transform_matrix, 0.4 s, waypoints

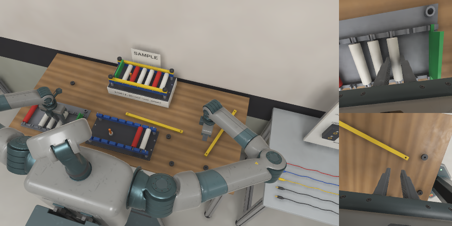R 534 -335 937, 0 0 -100, -100 0 0, 30. L 445 481 827, 0 0 -100, 0 -100 0, 27. Base. Camera -146 -323 2235, 50 13 -86, 28 -96 1
right matrix: 0.004 -1.000 -0.002 0.534 -1.000 -0.004 0.002 -0.335 -0.002 0.002 -1.000 0.937; gripper: 0.030
left matrix: 1.000 0.003 0.001 0.445 0.003 -1.000 0.003 0.481 0.001 -0.003 -1.000 0.827; gripper: 0.027
base: 0.000 0.000 0.000

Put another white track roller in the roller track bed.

right matrix: -0.006 -1.000 0.001 0.534 -1.000 0.006 0.007 -0.335 -0.007 -0.001 -1.000 0.937
left matrix: 1.000 0.004 0.000 0.451 0.004 -1.000 0.001 0.462 0.000 -0.001 -1.000 0.897; gripper: 0.000
base: 0.000 0.001 0.000
